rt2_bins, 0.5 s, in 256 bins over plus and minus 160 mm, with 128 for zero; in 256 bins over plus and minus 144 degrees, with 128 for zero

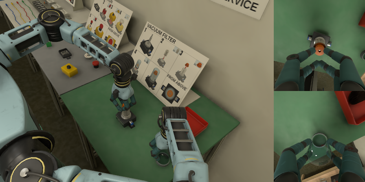R 443 -266 61, 0 0 -100, 80 -59 0, 38, tips 19 -27 131, 19 28 131, -19 27 131, -19 -27 131. L 443 -17 112, -1 0 -100, 22 -98 0, 17, tips 18 17 130, 19 -16 131, -19 -6 127, -19 5 127. Base. Camera 105 -465 762, 48 52 -71, 75 -66 2

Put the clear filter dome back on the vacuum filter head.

0 128 128 128 128 128 128 201 128 128 128 128 128 128 128 128 128 128 128 128 136 140 127 128 128 72 251 128 128 128 128 128 128 128 128 128 128 128 128 128 128 128
